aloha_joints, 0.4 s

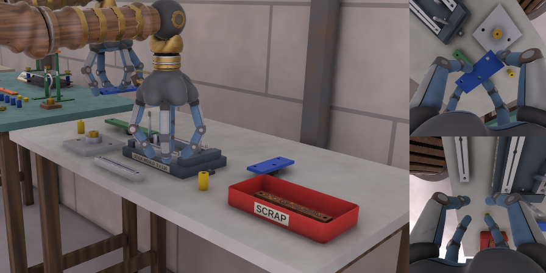R joints 11 -10 -12 104 -3 -94 44, 463 -225 79, 0 -2 -100, 72 -69 2, 55, tips 0 -37 179, 37 0 179, 0 37 178, -37 0 178. L joints 22 8 -29 96 14 -101 10, 588 160 153, 0 -18 -98, -100 -1 0, 118, tips 0 68 179, 29 0 171, 0 -70 179, -29 -1 171. Torso joints 644. Camera -178 -999 392, 67 69 -27, 72 -69 2
[0.389, 0.134, -0.503, 1.668, 0.250, -1.757, 0.169, 0.60, 0.000, 0.068, 0.179, 0.029, 0.000, 0.171, 0.000, -0.070, 0.179, -0.029, -0.001, 0.171, 0.187, -0.172, -0.203, 1.810, -0.052, -1.635, 0.776, 0.28, 0.000, -0.037, 0.179, 0.037, 0.000, 0.179, 0.000, 0.037, 0.178, -0.037, 0.000, 0.178, 0.644]

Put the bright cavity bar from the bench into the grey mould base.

[0.389, 0.134, -0.503, 1.671, 0.250, -1.759, 0.170, 0.53, 0.000, 0.041, 0.173, 0.027, -0.001, 0.171, -0.001, -0.032, 0.170, -0.026, -0.002, 0.170, 0.106, -0.198, -0.338, 1.812, -0.077, -1.623, 0.987, 0.28, 0.000, -0.037, 0.179, 0.037, 0.000, 0.179, 0.000, 0.037, 0.178, -0.037, 0.000, 0.178, 0.644]
